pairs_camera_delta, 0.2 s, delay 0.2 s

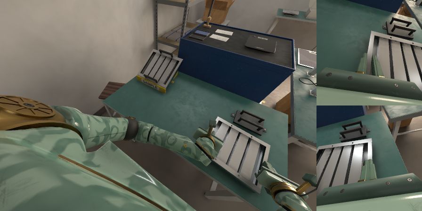R 449 247 470, 43 -20 88, 85 42 -32, 0. L 262 132 571, 52 -13 85, 77 50 -40, 14. Base. Head 35 52. Camera 573, 0 -62 -79

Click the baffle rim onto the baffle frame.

R: position x=-1 y=-3 z=-6 rotation rx=-0.6 ry=-0.4 rz=+0.4 grip=+1 | L: position x=-1 y=-1 z=+0 rotation rx=-0.2 ry=+0.0 rz=+0.0 grip=-13 | base forward=+0 left=+0 turn_left=+0.0
